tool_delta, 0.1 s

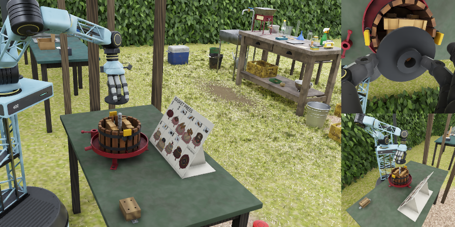R -250 594 1627, 9 98 -18, 43 -20 -88, 73, tips 0 -47 175, 30 95 176, 0 50 178, -30 101 174. Base. Camera 909, 2 38 92, 100 -6 0

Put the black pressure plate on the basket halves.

R506526522499500502485t500529493i500500500m500460490r500500500 B500500500
